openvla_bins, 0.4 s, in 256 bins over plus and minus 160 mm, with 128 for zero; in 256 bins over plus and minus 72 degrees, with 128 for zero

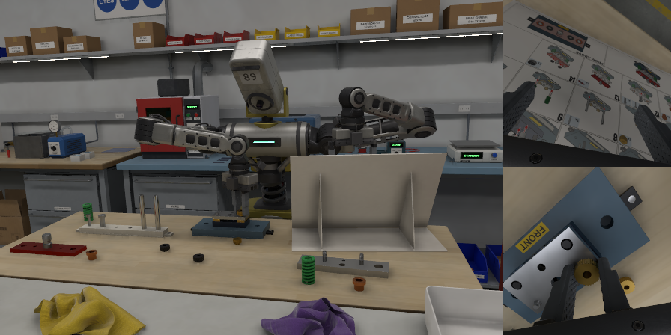R -33 136 1363, 4 98 19, 76 10 -65, 25. L 301 3 1297, 4 98 19, 99 -6 9, 110. Base. Camera 467, -4 -98 -19

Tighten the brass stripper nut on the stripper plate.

128 128 128 131 216 145 0 128 128 128 128 128 128 255 128 128 128
